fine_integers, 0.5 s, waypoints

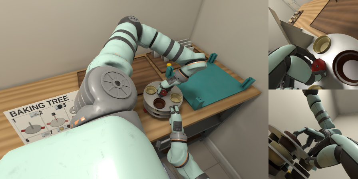R 307 302 105, 43 81 -40, 19 35 92, 0, tips 15 33 105, 18 45 105, 4 46 105. L 319 390 118, 0 0 -100, 99 -15 0, 24, tips 22 -22 104, 19 -63 105, 2 -55 104. Base. Head 67 48. Camera 34 75 612, 24 61 -75, 92 -39 -2
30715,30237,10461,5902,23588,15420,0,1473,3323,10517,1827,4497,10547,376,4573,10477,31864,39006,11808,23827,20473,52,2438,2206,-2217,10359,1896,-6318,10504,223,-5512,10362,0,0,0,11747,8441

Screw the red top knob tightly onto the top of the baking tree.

30867,29949,10521,5933,23620,15360,83,1483,5315,9698,1685,3584,10125,344,4166,10298,31936,39167,11558,24946,19087,28,989,1093,-5721,8658,1733,-3559,9570,356,-4791,10091,12,3,-1,11743,8439
